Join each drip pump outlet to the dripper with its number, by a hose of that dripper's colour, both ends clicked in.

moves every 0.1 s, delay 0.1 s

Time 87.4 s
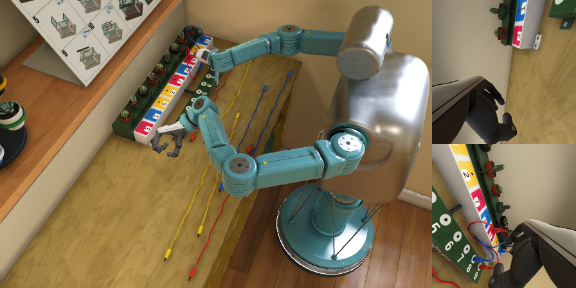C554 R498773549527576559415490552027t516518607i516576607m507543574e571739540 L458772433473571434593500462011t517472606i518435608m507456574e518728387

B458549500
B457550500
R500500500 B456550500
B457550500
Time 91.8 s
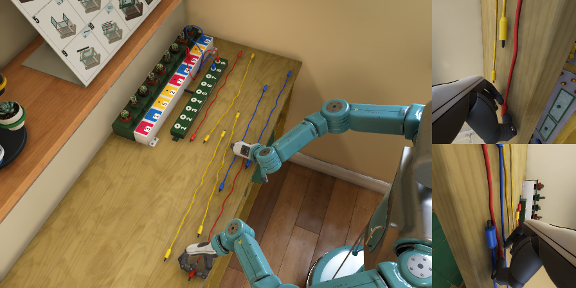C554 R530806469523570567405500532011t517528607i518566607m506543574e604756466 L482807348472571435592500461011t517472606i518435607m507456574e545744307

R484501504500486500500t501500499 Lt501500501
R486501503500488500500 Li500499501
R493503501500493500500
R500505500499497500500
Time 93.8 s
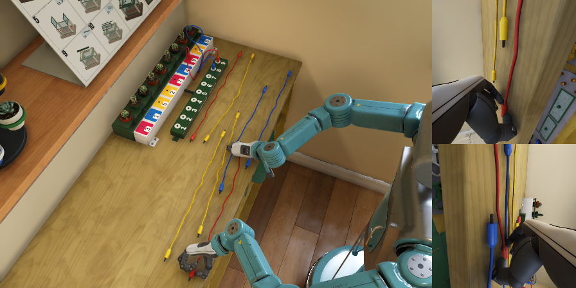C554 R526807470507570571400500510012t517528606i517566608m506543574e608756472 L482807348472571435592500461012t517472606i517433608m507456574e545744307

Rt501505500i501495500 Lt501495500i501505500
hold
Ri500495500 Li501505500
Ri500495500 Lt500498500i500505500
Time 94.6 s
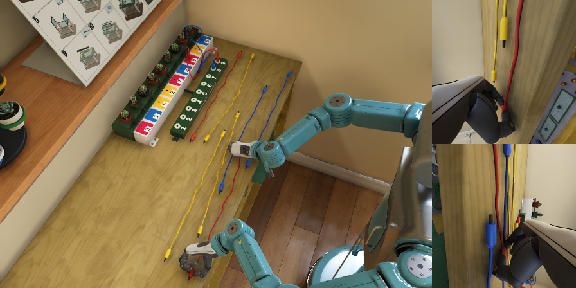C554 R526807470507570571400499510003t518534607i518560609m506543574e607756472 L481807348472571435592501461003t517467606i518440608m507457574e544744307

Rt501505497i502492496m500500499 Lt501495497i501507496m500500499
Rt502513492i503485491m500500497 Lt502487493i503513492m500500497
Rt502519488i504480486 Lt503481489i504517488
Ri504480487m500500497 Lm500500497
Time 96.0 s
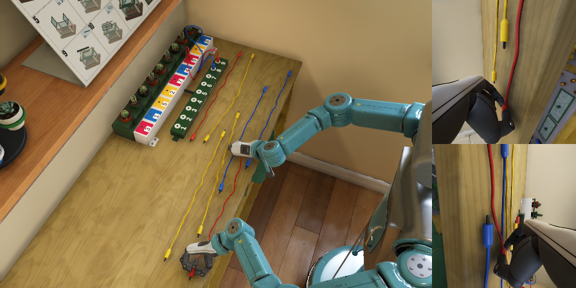C554 R526805470507571570400500510001t518535607i518559609m506543565e607755472 L482806348472571435592500460001t518466606i518442608m507456564e544744307

R499464495490507508500t501510494i502488493m500501498 L501476502503498500500t501488493i503512493m500499498
R500465493487509510500t501509495i502489494m500501498 L501471500507497501500t500491495i501509495m500499498
R500467490487510510500 L503469496509496501500m500499499e502484484
R500471485487509511500m500501500 L506469492510495501500i497509494
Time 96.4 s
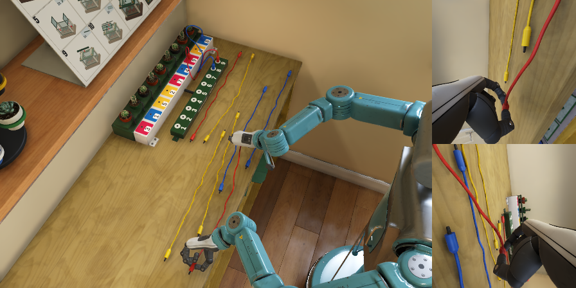C554 R526790467505580559402491520002t518535607i518558609m506545562e608749476 L483796349473574438593503462001t517465606i523442608m507455562e544739304

R500475478487509511500 L511471492511494501500
R499479473487510511500 L517474494511494501500
R498481470487510511500 L522478494511495501500t502490495i502510494m500500501
R498483469487509510500 L525480493511495501500t502488494i502512493
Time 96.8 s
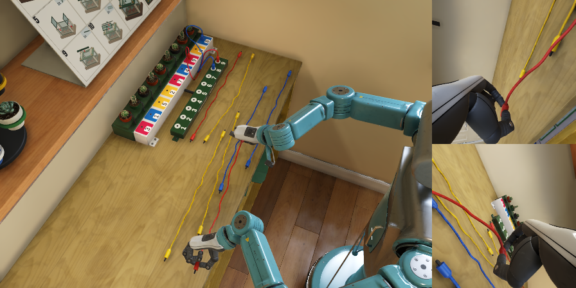C554 R525779458497591542409480537002t518535607i518558609m506545562e606748474 L487784347476582449595509471003t517466606i518442608m507454562e546734296

R498483469486509510500e492500486 L527482493510494502500t503486492i503514491
R498483469486509511500e492500485 L527484493510494501500t503484491i504515490
R498483469487509511500e491501484 L526485493510495501500t503482489i504517488
R499485470488509510500e492502483 L523487493509496501500t502480488i504518487
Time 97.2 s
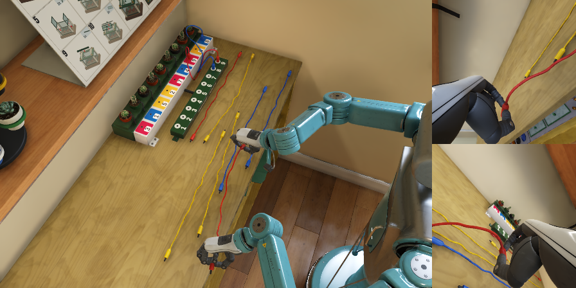C554 R524772444487596524419475553002t518535607i518558609m506545562e602749468 L499776344478589461597515480003t518466606i518442608m507454563e550732286

R499490482492506506500 L513493496505497500500
R499497494 L504497499t502482489i504517488
R499501500500500500500 Lt501486492i502514491m500500499
Lt501490495i502510494
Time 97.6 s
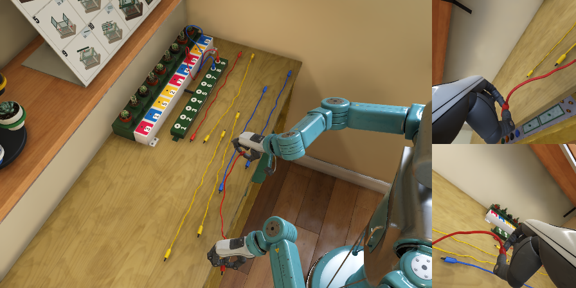C554 R523767435479597514426475563002t518535607i518558609m506545562e600749463 L505772342479592468597518486002t518466606i519442608m507454563e553731282

Lt501491496i501509495
Li499509494
R500500501
L500501501
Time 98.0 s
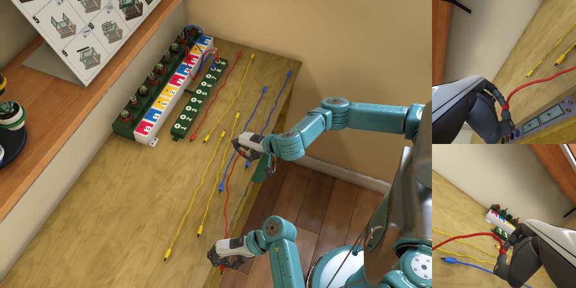C554 R523768435479597514426475563002t518535607i518558609m506545562e600749463 L505772342479592468597518486003t518466607i519442608m507454562e553731282

hold
hold
hold
hold
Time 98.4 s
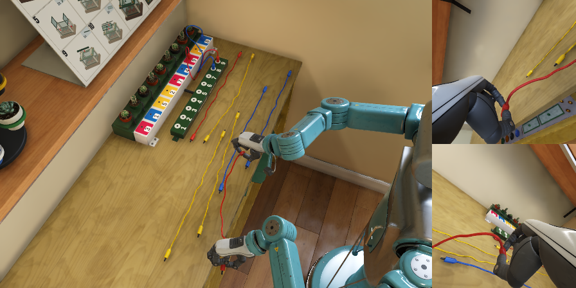C554 R523767435479597514426475563002t518535607i518558609m506545562e600749463 L505773343479592467597517486003t518466607i519442608m507454562e553731282

hold
hold
B502498500
B506493500
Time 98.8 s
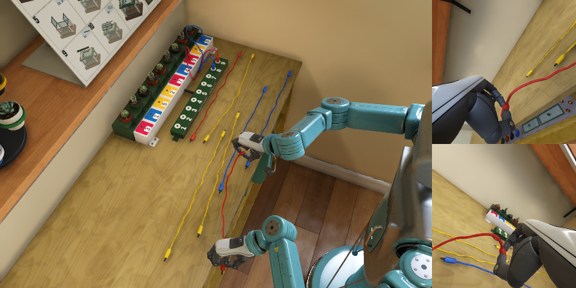C554 R523767435479597514426475563002t518535607i518558609m506545562e600749463 L505773343479592467597517486003t518466607i519442608m507454562e553731282

B511486500
B516479500
B521473500
B526467500
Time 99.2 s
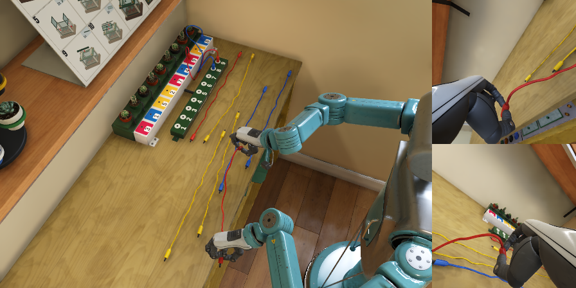C554 R521767442479597514426475563002t518535607i518558609m506545562e598749470 L503773349479592468597517486003t518466607i519442608m507454562e551731289

B530462500
L499500501 B533458500
B536454500
B539451500
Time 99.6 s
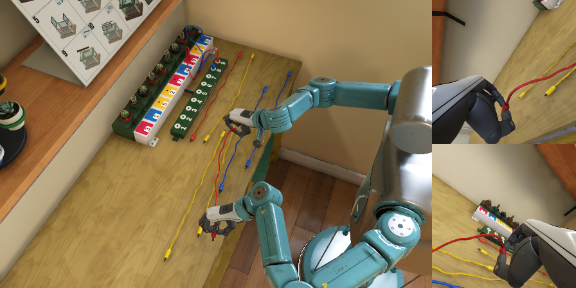C554 R516767462479597514426475563002t518535607i518558609m506545562e593749490 L498773370479592468597517486003t518466607i519442608m507454562e546731310

B541449500
B542448500
B542447500
B541447500
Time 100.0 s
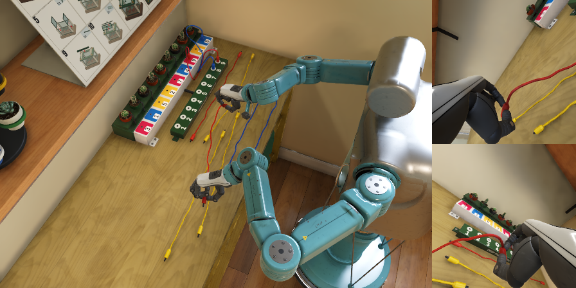C554 R508768491479597514426475563002t518535607i518558609m506545562e586749519 L490773398479592467597517486003t518466607i519442608m507454562e538731338

B540449500
B539451500
B537454500
B534458500
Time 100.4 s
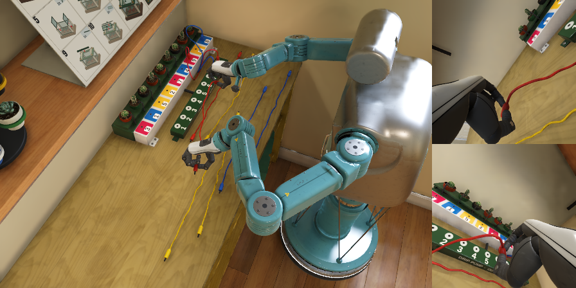C554 R501768519479597514426475563002t518535607i518558609m506545562e578749547 L483773427479592467597517486003t518466607i519442608m507454562e531731367

B530462500
B526467500
B521473500
B516479500
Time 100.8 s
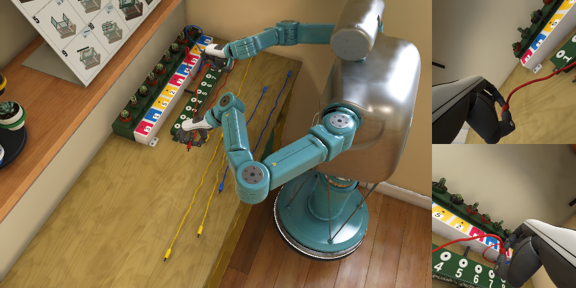C554 R495768541479597514426475563002t518535607i518558609m506545562e573749569 L478773449479592467597517486003t518466607i519442608m507454562e525731388

B511485500
B506492500
hold
hold
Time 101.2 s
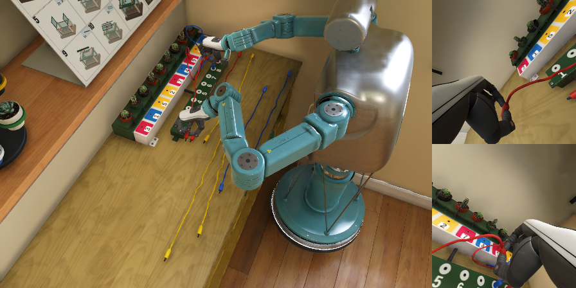C554 R493768550479597514426475563002t518535607i518558609m506545562e571749578 L476773458479592467597517486003t518466607i519442608m507454562e523731397

Lt500490494i501508495m500500501
hold
hold
hold
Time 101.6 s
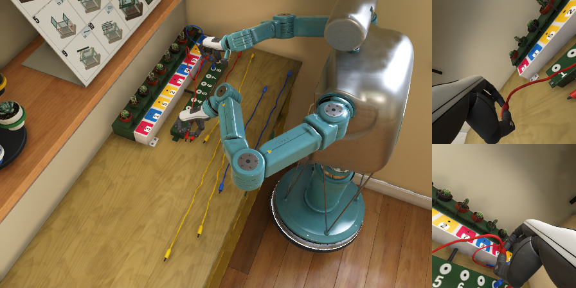C554 R493768549479597514426475563002t518535607i518558609m506545562e571749577 L476773457479592467597517486003t518466607i518442608m507454562e523731397

R496490501494504504500 L502502517507497501500
R491479502488507509500 L504505535514494502500
R489475503486508511500 L505506543517493503500
R489476502486509511500 L505506544517493503500t501489494i502511494
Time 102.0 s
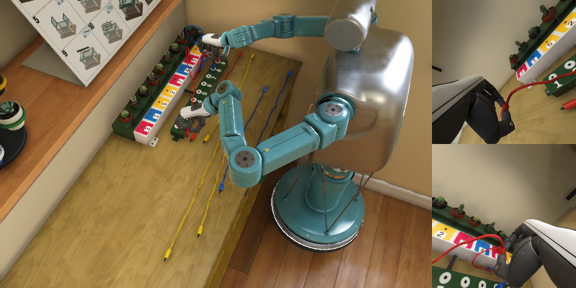C554 R491763550473596507431476568002t518535607i518558609m506545562e570749577 L477774465479595476598520492003t518466606i518442608m507454563e521733401

R489476501486509511500 L505506544518493503500t502487493i503512493e489510529
R489476502486509511500t501510494 L506507545518493503500t502485491i503514491
R489476503486509511500 L506506545518493503500t502483490i502516490
R489476502486508511500 L506506545518493503500t502482490i499517488
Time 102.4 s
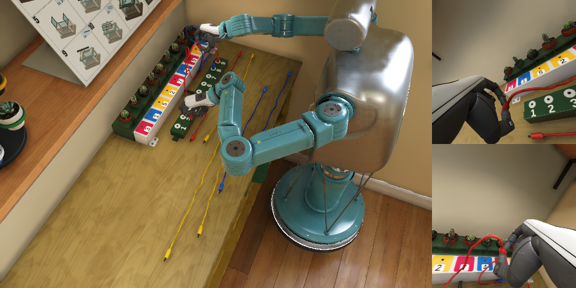C554 R486752550458590492445481581002t518535607i518558609m506545562e570748576 L479777485476597499597524508001t517465606i523443608m507454563e516738414

R489476501486508511500t501512493i503487492 L505507544518492503500t504481489i502519487e495515533
R490477502487508510500t501514492i503485491e496494496 L505507544518492503500i503519486
R493486502492505506500t501511494i503489493 L505506545518493503500
R498495500t501509495i502490494 L506506545518493503500
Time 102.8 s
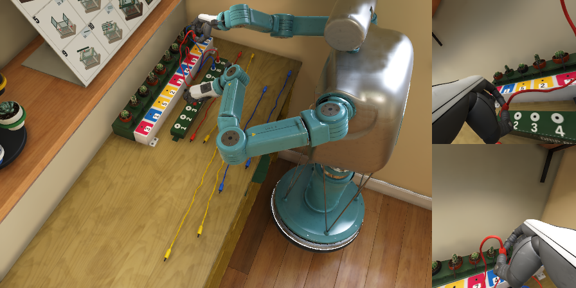C554 R481742551443580481458491590002t518535607i518558609m506545562e568746574 L481779505472593522594523526002t516465606i519442609m507454563e514745428

L506507545518493503500
R500500500 L506507545518493504500e507516536
L506507545518493504500e509514537
L506506545518493503500e511515537
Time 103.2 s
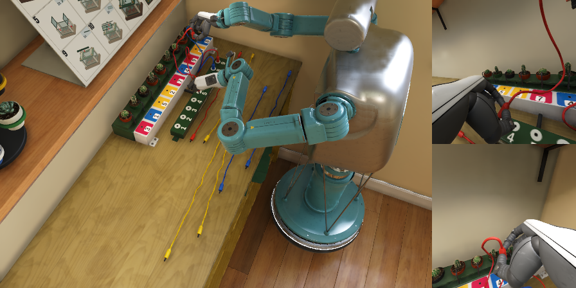C554 R480740551441578480459493591002t518534606i519558609m506545562e568746574 L484782526464583542589517541001t518465606i519443608m507454563e517753444

L505507545518493503500e514515538
L505506544517493503500e516513538
L505505539516494503500e517510534
L505505532513495502500e515508528
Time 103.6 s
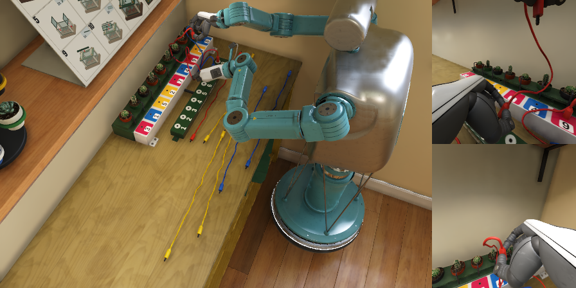C554 R480740551441578480459493591002t518534606i519558609m506545562e568746574 L486784546456569558584508554001t518465606i519443608m507454563e523759460

L503503518508497501500
L501501506t502483490i504516489
Lt501487493i503513492m500500499
Lt500491495i502509494
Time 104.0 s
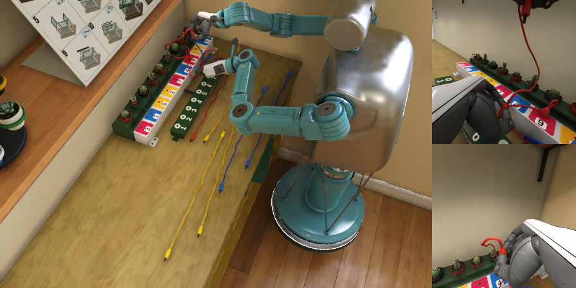C554 R480740551441578480459493591002t518534606i519558609m506545562e568746574 L487785555452560564581502559001t519465606i518443608m507454563e527761468

Lt500492496i502508495
hold
L499500499
R500501499
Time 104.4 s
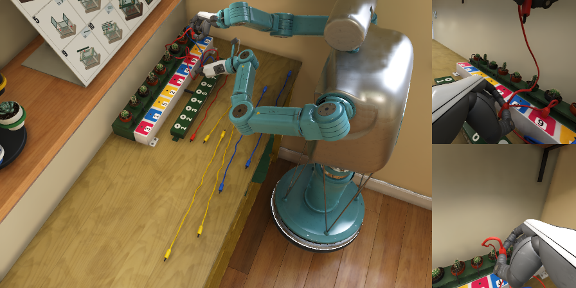C554 R480740551441578480459493591002t518534606i519558609m506545562e568746574 L487785555452560564581502559002t518465606i519442608m507454562e527761468

hold
hold
hold
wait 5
L507504505504500504500
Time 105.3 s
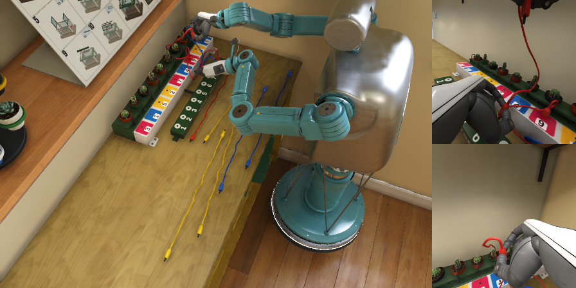C554 R480741550441578480459493591002t518534606i519558609m506545562e568746573 L487785555452560564581502559002t518465606i519442608m507454562e527761467

L513509510509500508500
L514513512511500509500
L512515510511500508500e518523504
L508516506510500507500e520525501
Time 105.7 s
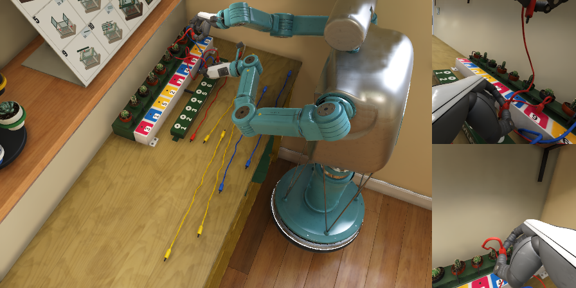C554 R480741550441578480459493591002t518534606i519558609m506545562e568746573 L491788558447549569580503559002t518465606i519442608m507454562e530765469

L504515502508500506500e517521498
L501509500505500504500e509512498
hold
hold
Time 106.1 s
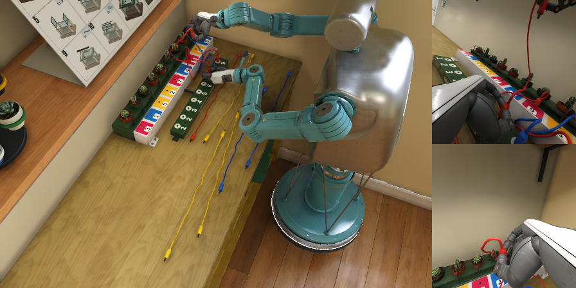C554 R480741550441578480459493591002t518534606i519558609m506545562e568746573 L493793560444536574580503560002t518465606i519442608m507454562e537774469

R501499500
hold
hold
hold
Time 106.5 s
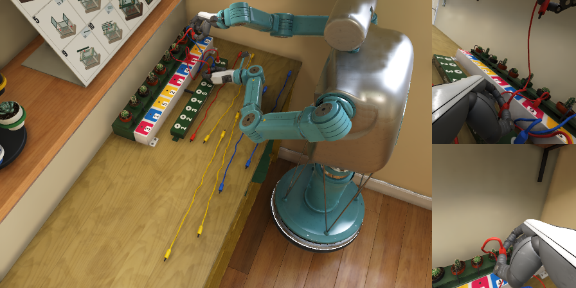C554 R480741550441578480459493591002t518534606i519558609m506545562e568746574 L493793560443535575580503560002t518465606i519442608m507454562e537774468

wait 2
L499502501
L499504501e505505501
L500506500
Rt502510495 L500507500
L500505500
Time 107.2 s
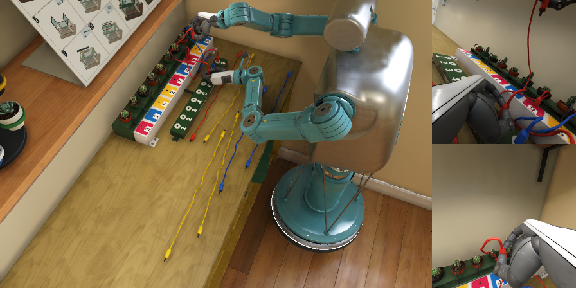C554 R480741550441578480459493591002t518534606i519558609m506545562e568746574 L493794560443535575580503560002t518465606i519442608m507454562e538775469

Lt501490495i502510494m500500501
Lt501488493i502512492
Lt501486492i502514491
Lt501484491i501515490
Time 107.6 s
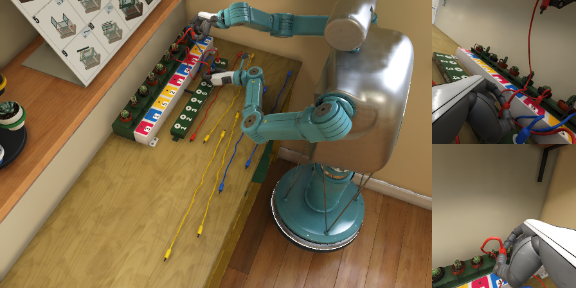C554 R480741550441578480459493591002t518534606i519558609m506545562e568746574 L493795560443535575580503560001t519465606i521443608m507454562e539776469

Lt501483490i502517489
Lt501482489i504518488
hold
hold
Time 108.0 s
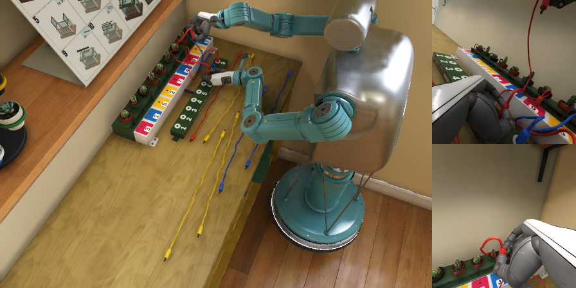C554 R480741550441578480459493591002t518534606i519558609m506545562e568746573 L493795560443535575580503560001t519465606i518443608m507454563e539775469

L501506500
L501510501
L502512501
L502512500
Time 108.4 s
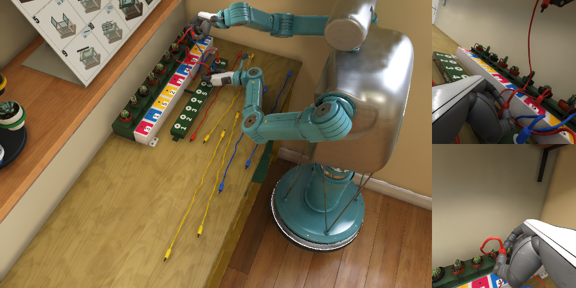C554 R480740550441578480459493591002t518534606i519558609m506545562e568746573 L493796560443535575580503560001t519464606i519442608m507454563e539776469

L502513500
L502514500
L502515500
L502513500
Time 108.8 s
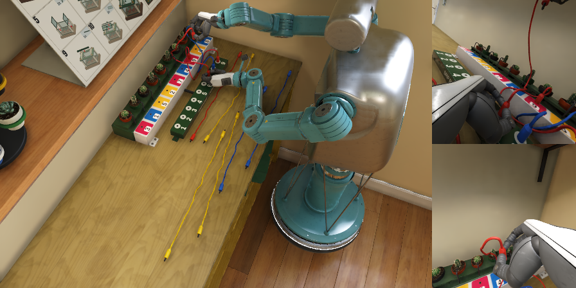C554 R480740550441578480459493591002t518534606i519558609m506545562e568746573 L493798560443534575580503560001t520464605i519442608m507454563e540776469

L502511500
L501509500
hold
hold
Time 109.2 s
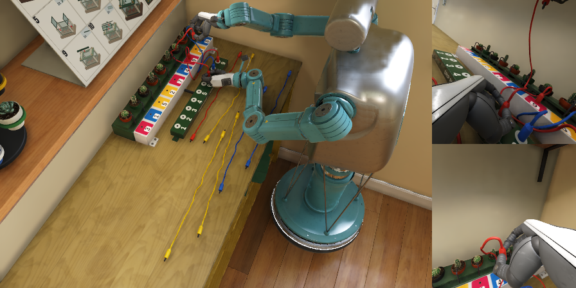C554 R480740550441578480459493591002t518534606i519558609m506545562e568746574 L493798560443534575580503560001t520464605i519442608m507454563e540776469

L501505500t500486493i502514492
L501501500t500495498i501505498
Lt500501500i499500500
L501500500t500501500i499499500
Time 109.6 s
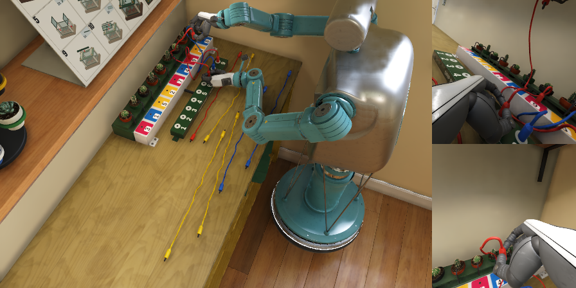C554 R480741550441578480459493591002t518534606i519558609m506545562e568746574 L493797560443535575580503560001t520465606i520442608m507454563e540777469

L504494496t500502501i499498500
L508486491t501503501i500498499e501506490
L510474488t500506500i499494499m500501502
L509466487499500500500t498511500i498489500m500502506
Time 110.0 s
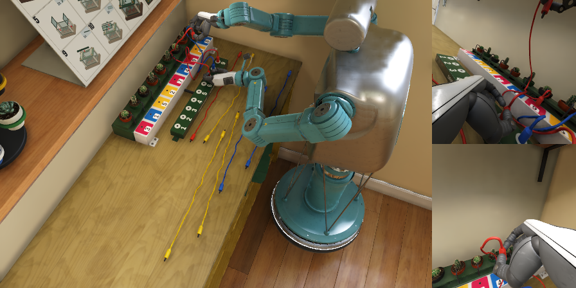C554 R480740550441578480459493591002t518534606i519558609m506545562e568746574 L495793558444536575580502560005t520467606i519439608m507454563e540778467

L507458486495501499500t497514501i498485500m500502507
L504455483490502499500t496510501m500501507e480484491
L498461472487503498500t497506500i499494500m500500506
R498503500500501500500 L492473461486504498500
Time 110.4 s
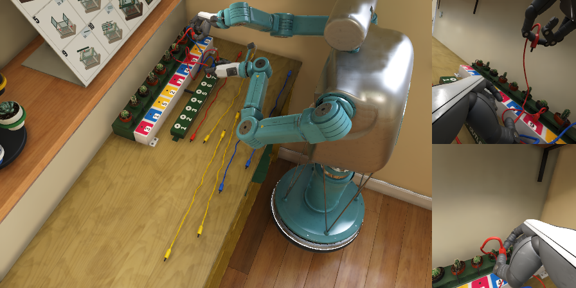C554 R480741550441578480459493591002t518534606i519558609m506545562e568746574 L498775550446543572582507557025t517481607i517425607m507457571e534775462

R492518501499502501500 L488483455486504498500t500501499e480488462
R486535502498504503500 L487490452486504498500e482487459
R481547503497505503500 L486493452486503498500e485487457
R479551503497505503500 L486494452486503498500m500500501e489486457
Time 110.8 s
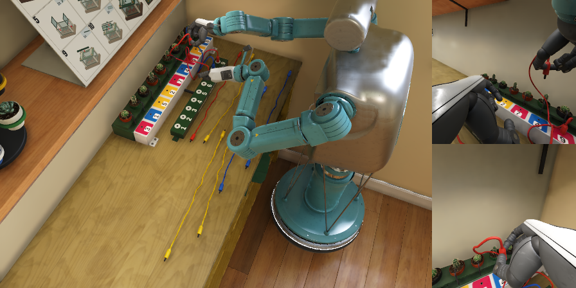C554 R476751551438576481463494593002t518534606i519558609m506545562e569750572 L493769530451560564585516550027t516482606i516424608m507456574e525769447

R479551503498505504500t502511495i501489494 L486493452486504497500e491484456
R480549503498504504500t503513493i502488492 L486493452486504497500e494482455
R483543503498504503500t503515492i503486491e501507493 L486493452486503498500e495477455
R487533503498503503500t502517490i503485490e499498497 L486493452486503498500e498474454
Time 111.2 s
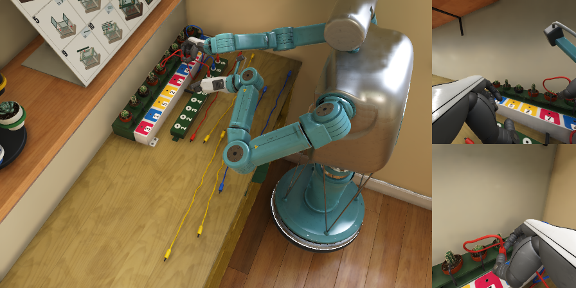C554 R467772553433573482470495595002t520534607i519558608m506545562e570758568 L487767509457573553588523540027t516482606i516424608m507456574e521762428

R493519502t501519489i502483489e499497499 L486493452486503498500e503475455
R498506501499501500500t502521487i504481488e499498500 L486493453486504498500
Rt501519488i503483489 L487494456487503497500
R500500500500500500500t501515491i503486492m500500499 L489495462489503498500
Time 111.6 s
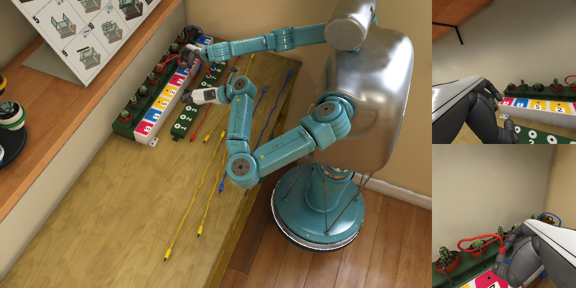C554 R464779553432571483472497596002t520534607i518558608m506545562e570757567 L481764488461584538591528530027t516482606i516424608m507456574e522752408

Rt500511494i502490495 L494497478493502499500
Rt500510494i502491495 L498499493
R500500500
Rm500500501
